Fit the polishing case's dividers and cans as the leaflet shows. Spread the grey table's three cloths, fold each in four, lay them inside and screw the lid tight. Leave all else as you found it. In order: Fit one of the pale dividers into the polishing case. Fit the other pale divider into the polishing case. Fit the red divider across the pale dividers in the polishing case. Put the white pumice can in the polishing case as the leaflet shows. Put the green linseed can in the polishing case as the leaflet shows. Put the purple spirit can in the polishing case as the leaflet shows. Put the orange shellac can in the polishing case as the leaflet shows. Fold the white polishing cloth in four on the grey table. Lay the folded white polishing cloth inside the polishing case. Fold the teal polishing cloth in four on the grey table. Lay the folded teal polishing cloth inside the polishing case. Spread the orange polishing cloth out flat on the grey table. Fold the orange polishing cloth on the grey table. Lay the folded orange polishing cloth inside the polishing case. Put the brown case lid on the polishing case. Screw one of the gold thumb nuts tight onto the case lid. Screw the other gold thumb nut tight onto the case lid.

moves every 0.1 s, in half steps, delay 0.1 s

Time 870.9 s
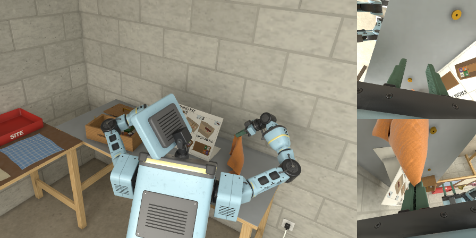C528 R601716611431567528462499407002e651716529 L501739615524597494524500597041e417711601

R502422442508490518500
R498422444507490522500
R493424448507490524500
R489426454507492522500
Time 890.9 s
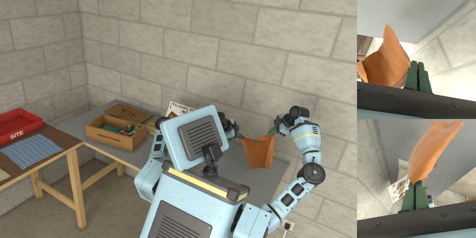C528 R636696582464584542489540409002e656693494 L607717607570566527509454589002e494703599

R518520508501482470500 L501490524514508516500
R518520510501480470500 L505494524512508516500
R518518512501480472500 L507496522510508516500
R520520515501482472500 L507496524512508514500
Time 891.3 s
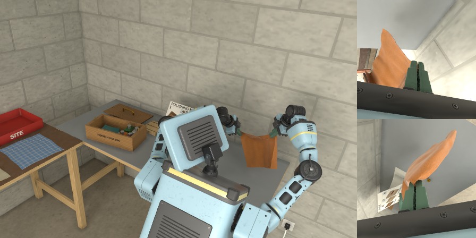C528 R640701584477590538511541410002e653692497 L608716612563572529520449583002e499700597

R520520517501482470500 L507496522512508514500
R518520514501482470500 L507496522512506514500
R518518514501482472500 L507496522510506514500
R520518515501480472500 L509496522510508516500
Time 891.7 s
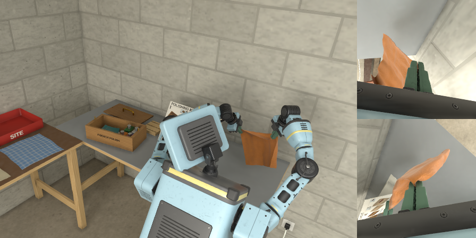C528 R645705587493593536533537413002e651691500 L609715617556576532531445577002e505698595

R520518515501480472500 L507496524512508516500
R518518516501480472500 L507496522512508514500
R518518516501480472500e496496504 L507496522512508514500
R518518516501482472500 L507496522512506514500
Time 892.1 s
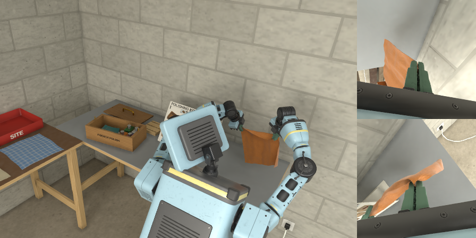C528 R649709591507593537553528420002e650692501 L611714622549580535542443570002e512696593

R518516514503484472500 L507496522510506514500
R514514512503484476500 L507496520508506514500
R512510510500488482500 L506496514508504510500
R508508506500492488500 L504498510506504506500
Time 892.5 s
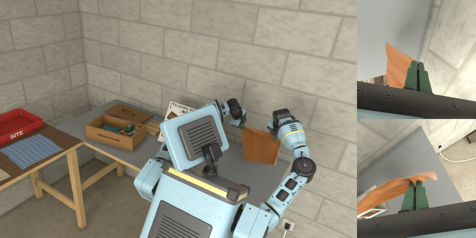C528 R652712594519590539566518427002e651692501 L613713626543582539550443565002e518695589

R504504504500494494500
R502500502500498498500 L500500502
hold
hold
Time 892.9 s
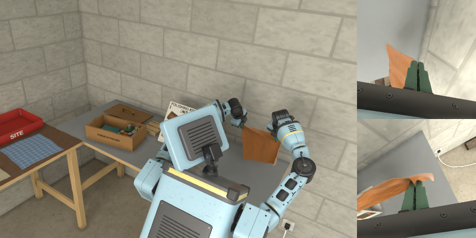C528 R653713594521589540568516428002e651692501 L613713627542582539552443564002e519695589

hold
hold
hold
hold
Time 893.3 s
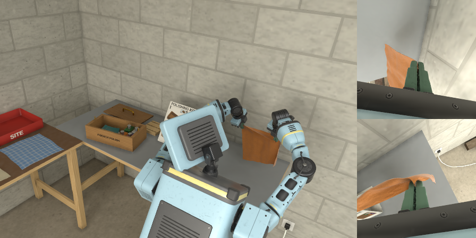C528 R653713594521589540568516428002e651692501 L613713627542582539552443564002e519695589

hold
hold
hold
hold
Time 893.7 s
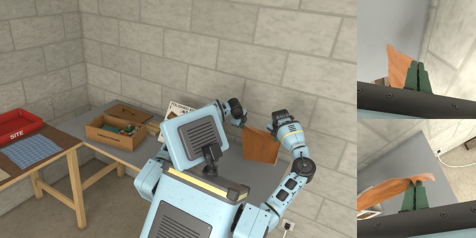C528 R653713594521589540568516428002e651692501 L613713627542582539552443564002e519695589

hold
hold
hold
R500504498498496500500 L500502498500500502500
R500506496498490502500 L500504496
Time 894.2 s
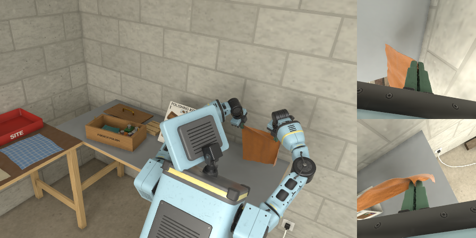C528 R652713594520589540569516429002e651693501 L613713627542582539552443564002e519695589

R500510494496484504500 L500510494498500502500
R500514492494478504500 L500514492496500502500
R500518490494472504500 L500518490496502504500
R500520488492468506500 L498520488496502504500e500500502
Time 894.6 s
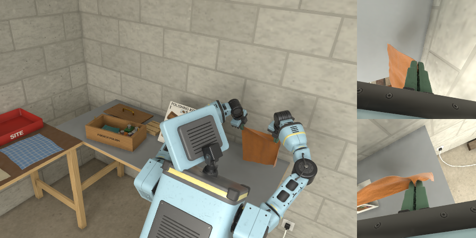C528 R652715593513591539577516438002e654695500 L613715626541583538553445565002e519696589

R500520486490468506500 L500520486496500504500e498498500
R500518486492468506500 L498518488496500504500
R500518488494472506500 L498518488496500504500
R502516490494478506500 L500514490496500502500
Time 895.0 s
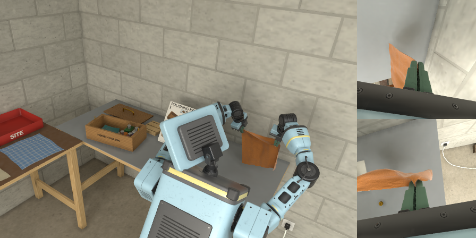C528 R653719590500594535589516458002e656699499 L612720623538586535555448566002e519696590

R500510494494486504500 L500508494
R500504496496490502500 L500506496498500502500
R498502498
hold
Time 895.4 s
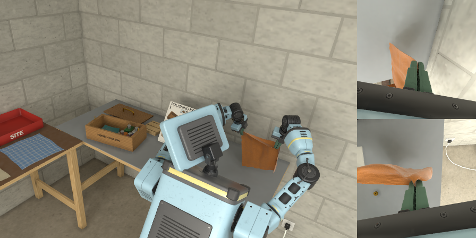C528 R653721589494595531593517467002e656700500 L613721622537587534555450567002e520697590

hold
hold
hold
R496504492498500500500 L496504494
R490508484496500502500 L490508484498500502500
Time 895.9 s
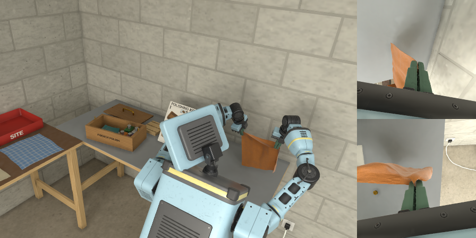C528 R652722588494595531593517466002e656700499 L612722621537587534555450567002e519697590

R483516472492500504500e512500482 L483516472496500504500
R477524459488500506500 L475522459494500504500
R471530449484500506500 L469530449494500504500
R466534443482500508500 L466534443492500506500
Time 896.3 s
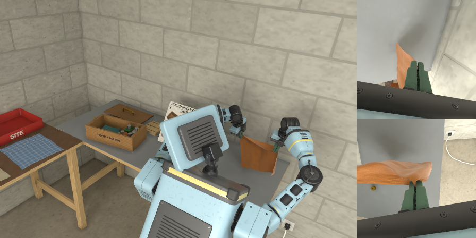C528 R648726581491597525592517465002e660702495 L608726614535588531556454569002e513698593

R462536441482502510500 L464536441492500508500e472504511
R462538441482504510500e519512474 L462536441492500508500e472500509
R460538443480504509500e515510478 L462536443492500508500e472502509
R457536447480504509500 L459536447490500508500e472506509
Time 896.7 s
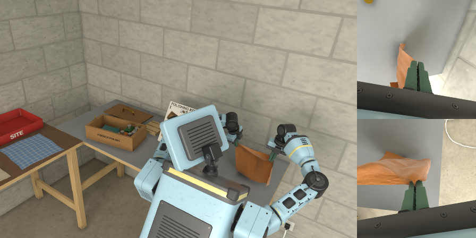C528 R640734568485598511590518461002e664705489 L600734601531592526558460571002e507698595

R455536453484504508500 L455538453490500508500
R453536459486504506500 L453536459492502508500
R449534465488504506500 L451534465492502506500
R447534471490504506500e504510498 L449534469492500506500
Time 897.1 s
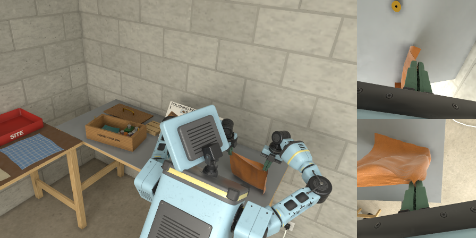C528 R630742558481598500588517456002e666708487 L590742591526594520560468573002e500701598

R449536471492504506500e504510498 L449534471492500506500
R451536471492504504500e504508496 L451536471492500506500
R455538469492502504500 L455540467494500506500
R459538467494502502500 L459540465494500506500
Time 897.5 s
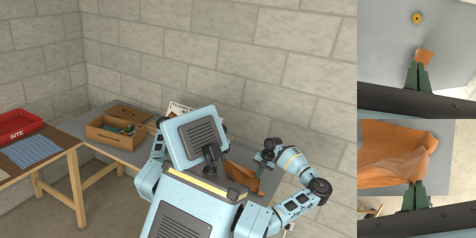C528 R618750551477597494586517452002e667710487 L578750584522596515561474575002e492704600

R463542463 L465540465e482510504
R467544461498502500500 L467544461496500504500e486512504
R469544461496502500500 L469544461e490514504
R469546461496502500500 L469546461496500502500e494514502
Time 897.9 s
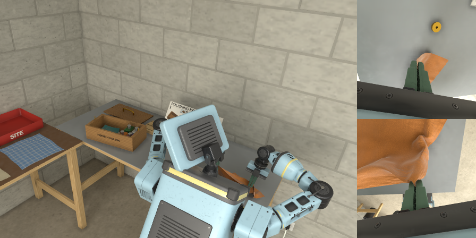C528 R610759543477597492585516450002e669714485 L570759576519597512562479576002e489707601

R469546461498502500500 L471546461496500502500
R469544461498504500500 L469544461498500504500
R471542461 L471542461498500504500
R473542463498502500500e502510498 L473542463496500502500
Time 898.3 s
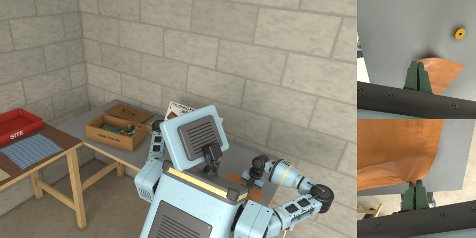C528 R603770533477597491584515448002e670719483 L563770566517598510562481576002e488711602

R475540469 L475540467
R479536473 L479536473
R485528480 L485530480
R488520486498500500500 L488522484
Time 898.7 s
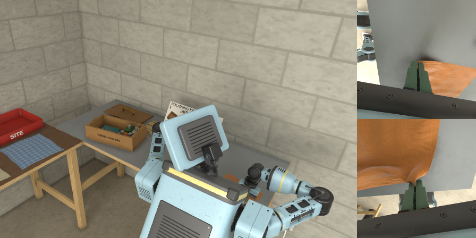C528 R598777527477597490584514447002e671721483 L558777561517598509562483576002e488715603

R492516490 L492514490
R496510494 L496510494
hold
R500500500
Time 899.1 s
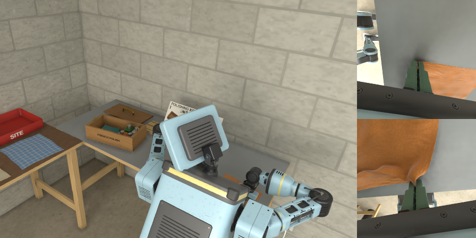C528 R597780525477597489584514447002e671722484 L557780559517598508562483576002e488716603

hold
hold
R500500500500500500510 L500500500500500500510
R500500500500500500505 L500500500500500500505
R500500500500500500506 L500500500500500500505
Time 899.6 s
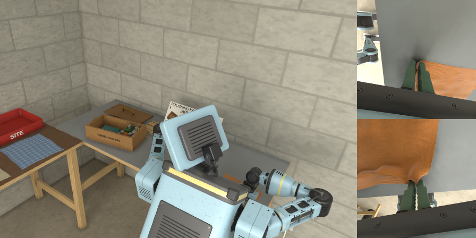C528 R597780525477597489584514447004e671722484 L557780559517598508562483576011e488716603

hold
hold
hold
R500498500500500500512 L500498500500500500511
